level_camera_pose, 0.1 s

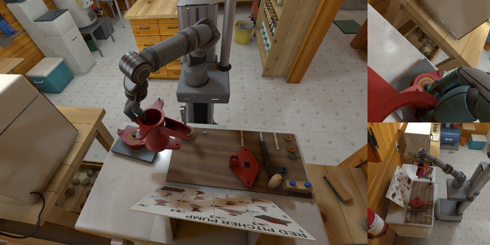R -185 463 390, 33 94 -8, -91 34 23, 0, tips 14 34 103, 20 45 105, 6 46 106. Base. Camera 722, -7 78 63, 100 9 0
R454616347533594492409534523000t500500500i500500500m500500500 B500500500

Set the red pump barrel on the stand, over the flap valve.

R440613354536593489411538525000t505536476i495480489m497477484
